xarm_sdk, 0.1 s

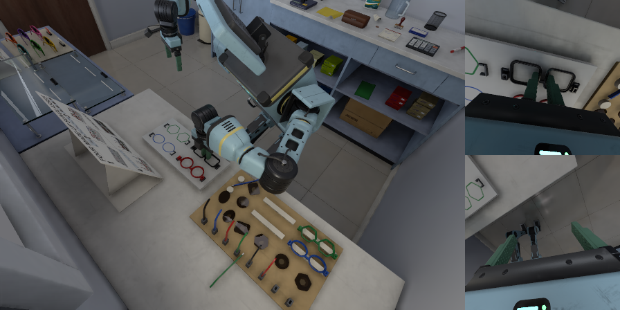R 401 -278 204, 0 0 -100, 0 -100 0, 110. L 460 141 33, 1 1 -100, -29 96 0, 18. Base. Camera 702 662 793, -35 -49 -80, -85 52 6
right.set_servo_cartesian([401.2, -278.2, 204.2, -180.0, 0.0, 0.0])
right.set_gripper_position(850)
left.set_servo_cartesian([459.7, 140.6, 33.0, 179.8, 0.6, -163.2])
left.set_gripper_position(140)
base.move(0.0, 0.0, 0.0)

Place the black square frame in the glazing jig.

right.set_servo_cartesian([401.3, -278.3, 203.9, -180.0, 0.0, 0.0])
left.set_servo_cartesian([459.6, 140.6, 31.8, 179.8, 0.6, -163.2])
left.set_gripper_position(104)
